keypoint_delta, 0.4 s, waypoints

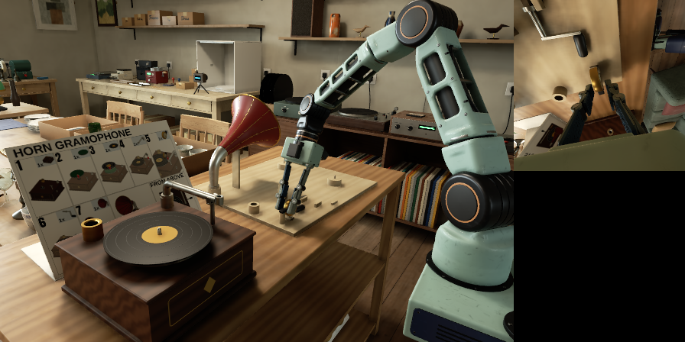R 90 429 938, -27 91 -33, 76 -1 -66, 29. Base. Camera 1291, 1 33 94, 100 -2 0

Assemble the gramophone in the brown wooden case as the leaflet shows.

R500500500521499482479499518 B500500500
